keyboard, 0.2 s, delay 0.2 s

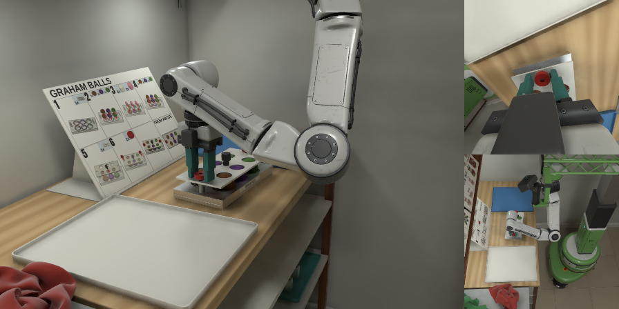R -76 376 968, 1 100 -1, -81 1 59, 38. Base. Camera 448, 0 32 95, 100 1 0

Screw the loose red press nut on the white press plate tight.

> q2 x37
